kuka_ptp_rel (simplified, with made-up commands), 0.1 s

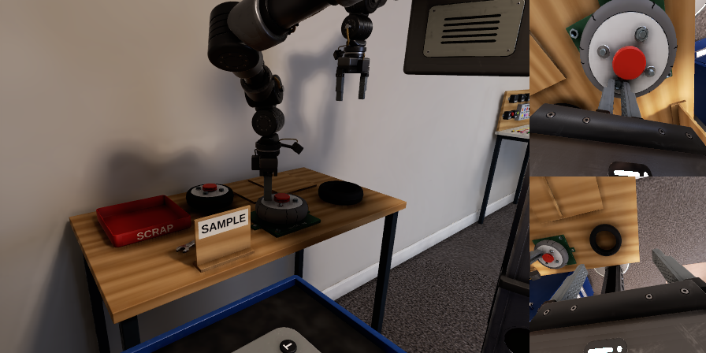R joints 114 43 -121 124 -69 7 -2, 441 -300 1170, 0 0 -100, -19 -98 0, 110. L joints 73 4 -113 74 -63 -10 21, 497 65 914, 0 0 -100, -64 76 0, 13. Torso joints 945. Base. Camera -58 769 1255, 60 -74 -30, -78 -63 1

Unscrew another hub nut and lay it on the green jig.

L: PTP_REL {A1 0.04, A2 0.02, A3 -0.10, A4 -0.04, A5 0.18, A6 0.11, A7 -0.86}
L: GRIP(27.6)
